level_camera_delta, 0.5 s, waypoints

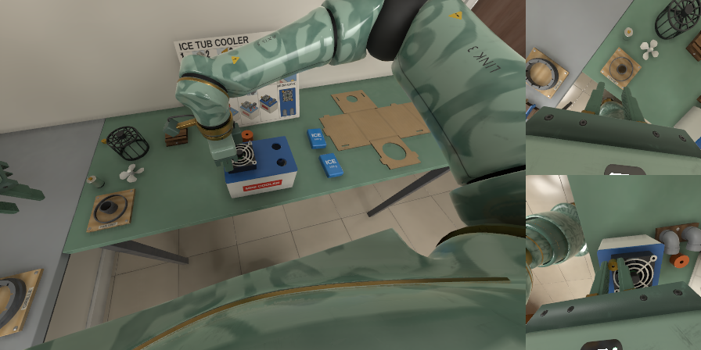R -92 373 263, 0 100 1, -33 -1 95, 16. L -458 310 130, -19 95 24, 77 0 64, 32. Base. Camera 521, 0 85 52, 100 0 0

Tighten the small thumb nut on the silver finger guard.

R499506500499637502484 L500500501 B500500500
